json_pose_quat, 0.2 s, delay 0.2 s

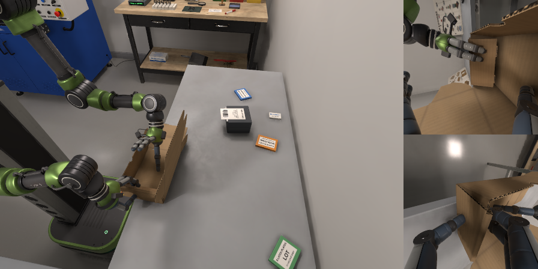R 500 -120 47, 31 53 -79, -15 85 51, 24, tips 0 -17 142, 12 25 146, -12 21 146. L 533 -23 103, 4 -97 -24, 16 24 -96, 126, tips 0 94 135, 12 -101 129, -12 -101 129. Base. Camera 803 -412 753, -11 65 -75, 99 17 0
{"right": {"position": [0.500, -0.120, 0.047], "rotation": [0.173, -0.028, 0.945, 0.276], "gripper": 0.024, "thumb": [0.000, -0.017, 0.142], "index": [0.012, 0.025, 0.146], "middle": [-0.012, 0.021, 0.146]}, "left": {"position": [0.533, -0.023, 0.103], "rotation": [0.066, 0.049, 0.784, -0.615], "gripper": 0.126, "thumb": [0.000, 0.094, 0.135], "index": [0.012, -0.101, 0.129], "middle": [-0.012, -0.101, 0.129]}, "base": [0.000, 0.000, 0.000]}

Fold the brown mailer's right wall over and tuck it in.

{"right": {"position": [0.502, -0.118, 0.042], "rotation": [0.173, -0.009, 0.972, 0.160], "gripper": 0.008, "thumb": [0.000, 0.004, 0.133], "index": [0.012, 0.009, 0.141], "middle": [-0.012, 0.002, 0.139]}, "left": {"position": [0.531, -0.023, 0.092], "rotation": [0.061, 0.045, 0.776, -0.626], "thumb": [0.000, 0.109, 0.118], "index": [0.012, -0.103, 0.128], "middle": [-0.012, -0.103, 0.128]}}
